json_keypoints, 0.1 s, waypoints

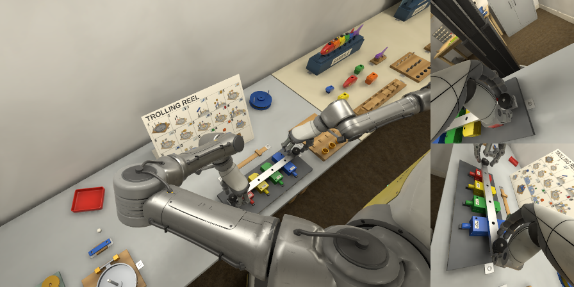R 435 -193 71, 0 -2 -100, 55 84 -1, 40, tips 14 23 134, 25 78 135, 7 79 136, -11 43 71. L 433 138 73, 0 1 -100, 98 19 1, 40, tips 14 -23 134, 25 -79 136, 7 -79 135, -11 -43 71. Base. Camera 157 421 952, 47 -35 -81, -60 -80 -1
{"right": {"points": [434.4, -191.3, 190.7, 418.5, -218.3, 71.1, 451.1, -168.3, 70.3], "thumb": [14.0, 22.7, 134.2], "index": [25.3, 78.1, 135.3], "middle": [7.2, 79.1, 135.6], "ring": [-10.6, 43.3, 71.1]}, "left": {"points": [433.0, 137.3, 193.2, 462.8, 144.0, 73.4, 404.1, 132.5, 73.1], "thumb": [14.0, -22.9, 134.0], "index": [25.5, -78.8, 135.6], "middle": [7.1, -79.0, 135.2], "ring": [-10.6, -43.2, 71.4]}, "base": [0.0, 0.0, 0.000]}

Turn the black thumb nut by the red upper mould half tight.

{"right": {"points": [436.6, -195.1, 192.4, 436.7, -225.1, 72.4, 435.4, -165.2, 72.4], "thumb": [13.8, 22.5, 134.2], "index": [26.3, 78.0, 135.3], "ring": [-10.6, 43.7, 70.6]}, "left": {"points": [433.9, 139.2, 193.1, 455.3, 160.9, 73.2, 413.3, 117.8, 73.0], "thumb": [13.7, -23.1, 134.0], "middle": [7.1, -78.9, 135.3], "ring": [-10.6, -43.2, 71.5]}, "base": [-0.1, -0.6, 0.000]}
